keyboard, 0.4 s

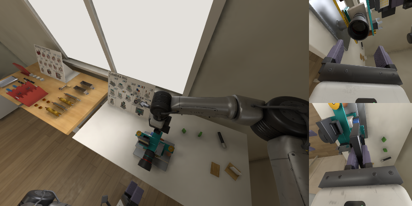R 24 474 221, 0 100 0, 43 0 90, 14. L -88 639 -29, 48 4 87, 45 -87 -21, 82. Base. Camera 779, 0 80 60, 100 0 0

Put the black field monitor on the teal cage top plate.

R> a2 f18 w1 x13
